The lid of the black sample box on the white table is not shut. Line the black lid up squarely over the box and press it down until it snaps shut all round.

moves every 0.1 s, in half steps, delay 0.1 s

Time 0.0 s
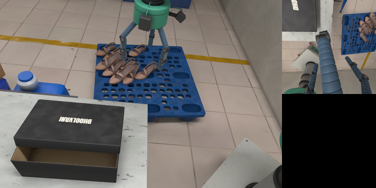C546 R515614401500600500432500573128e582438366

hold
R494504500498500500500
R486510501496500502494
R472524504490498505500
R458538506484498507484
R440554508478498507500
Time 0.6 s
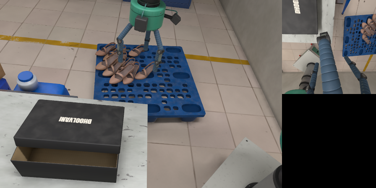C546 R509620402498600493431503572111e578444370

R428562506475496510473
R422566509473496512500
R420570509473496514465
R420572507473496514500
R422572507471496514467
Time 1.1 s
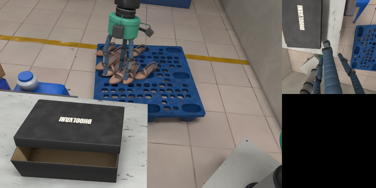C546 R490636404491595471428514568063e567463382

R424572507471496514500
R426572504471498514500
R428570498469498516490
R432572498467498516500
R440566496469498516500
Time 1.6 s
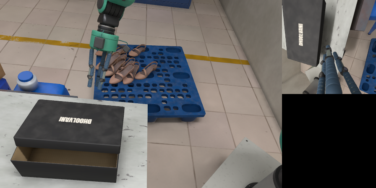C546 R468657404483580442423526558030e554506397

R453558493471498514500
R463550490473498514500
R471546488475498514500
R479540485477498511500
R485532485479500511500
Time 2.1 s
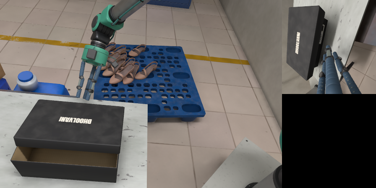C546 R459671401479562424418531548030e552540402

R493524488483500509500
R500516492488500505500
R498506496494500502500
Re531548480
Re531540480
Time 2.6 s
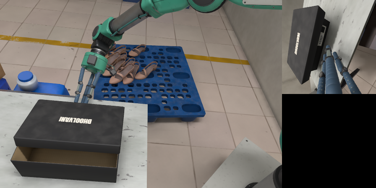C546 R458675400478554419416532544030e553552403

Re531538480
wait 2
R500498494
R499496486
R500494474
R500494464
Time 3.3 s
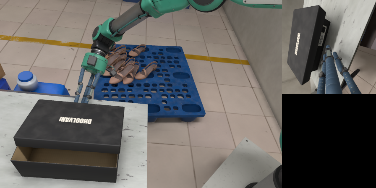C546 R458674398477554419416532544030e552550402

R498494462
R500494464500500500500
R500488468
R500484470
R498484474
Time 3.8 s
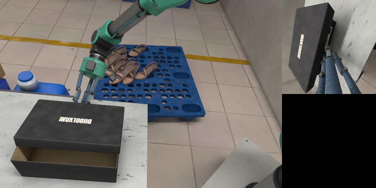C546 R458672388477553419417532545030e549541398

R499480476
R499478476
R500480474
R501480476
R499482480
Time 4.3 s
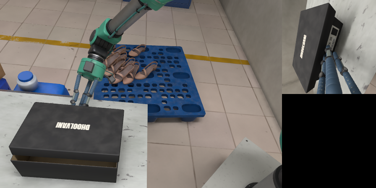C546 R457667381477554419417532545030e548533394

R499486484502500500500
R499490490508500500500
R500488496522500499500
R500490498532500498500
R500488498534498498500
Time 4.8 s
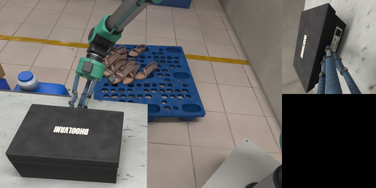C546 R457664378477562425417527548030e547519390

R502492500534498498500
R500492500532500498500
R500492498528500498500
R500494500516500499500
hold
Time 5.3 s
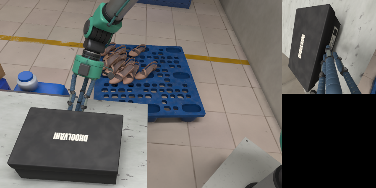C546 R457662377477580445417513554030e547504381

hold
hold
R500494508504498498500
R501486514508498498500
R499466510516498495500
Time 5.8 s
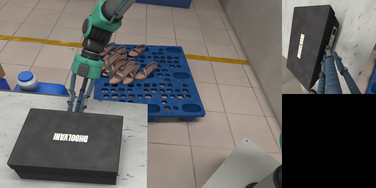C546 R457661379479582447417513554030e547502381

R502452500523498491500
R501446482529498488500
R504450464533496486500
R505460448535496486500
R506468438535496486500
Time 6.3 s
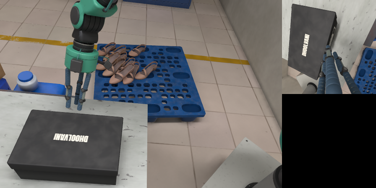C546 R458649374487594468416507554030e547483365

R506480428533496486500
R505488420531496486500
R507500417527496488500
R509510419521498491500
R508524433514498495500
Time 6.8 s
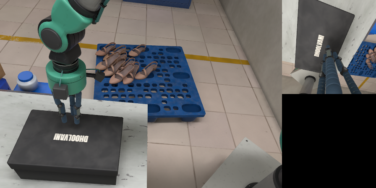C546 R460646354498600495415501553030e544476341

R503530452506498498500
R502528474502500498500
R502522492
R500516500
R500516500
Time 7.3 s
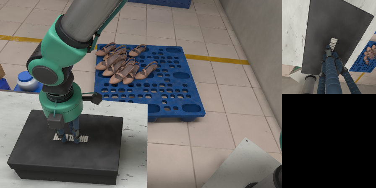C546 R461653345500600500415500552030e541481336

R502516500
R502520500
hold
R502518500
hold
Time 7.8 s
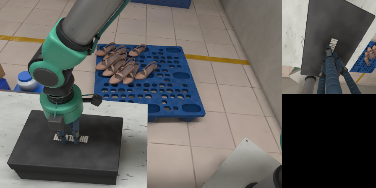C546 R461654345500600500415500552030e541481337

hold
R502508500
R502498500500500500510
R502474504
R502446508500500500540
R499422516500500500540
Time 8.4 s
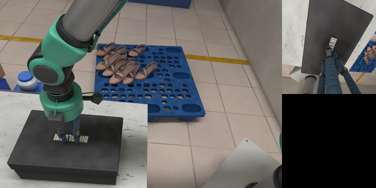C546 R461648346500600500415500552043e543477337

R500416526500500500540
R500416542500500500540
R501424552500500498540
R501440552500500498532
R501456548
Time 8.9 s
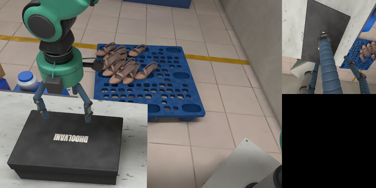C546 R461628357499600500415500552128e550463342

R502474534
R499486522
R501494510
hold
hold
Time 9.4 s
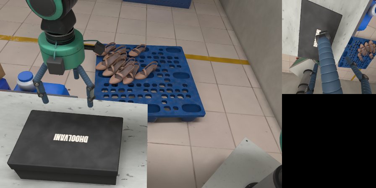C546 R461624363500600500415500552128e552462345

hold
R500498500
hold
hold
hold
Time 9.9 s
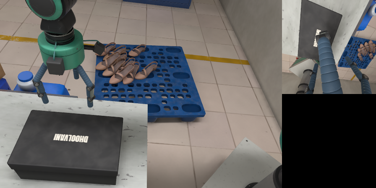C546 R461624363500600500415500552128e552462345

hold
hold
hold
hold
hold
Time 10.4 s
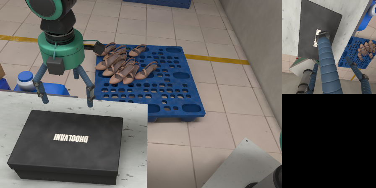C546 R461624363500600500415500552128e552462345

done
